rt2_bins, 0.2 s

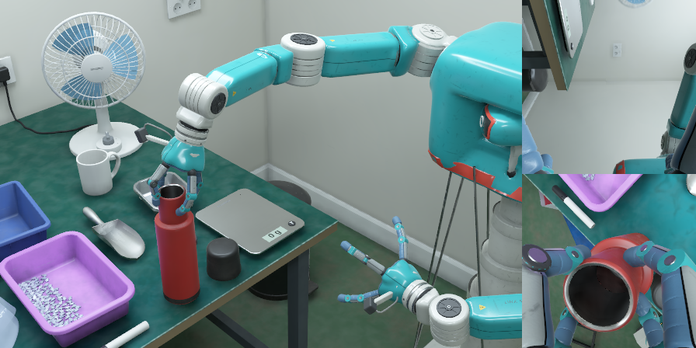R 721 -371 981, 42 -6 -91, -90 7 -42, 54, tips 0 -29 122, 25 0 122, 0 38 123, -35 0 123. L 473 -87 863, -15 -99 0, 69 -11 71, 126, tips 0 92 110, 92 0 111, 0 -92 111, -92 0 111. Camera 1322 536 1718, -57 -62 -54, -72 69 -2

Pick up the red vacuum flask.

0 128 128 128 128 128 128 175 128 128 128 128 129 128 127 128 127 128 128 127 128 128 128 128 128 128 0 128 128 128 128 128 128 128 128 128 128 128 128
